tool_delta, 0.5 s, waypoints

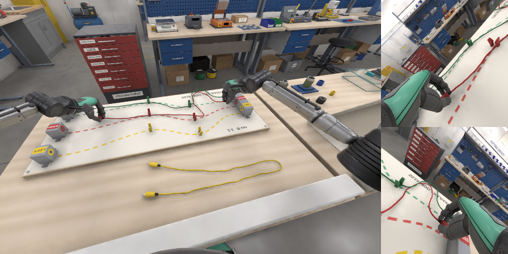R 175 410 569, -6 98 18, -26 -19 95, 8, tips 15 33 124, 24 54 125, 6 57 126, -10 43 56, -22 42 51. L -400 426 462, -3 98 17, -8 17 -98, 8, tips 15 -34 125, 24 -56 125, 6 -58 125, -10 -42 56, -22 -42 51. Base. Head 0 42. Camera 470, 0 73 69, 100 0 0

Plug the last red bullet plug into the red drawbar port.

R499494505500501497492t503525490i498489496m500488495r500499500l500500500 L443550487499497484492t501477491i498510496m499511495r500500500l501500501 B500500500
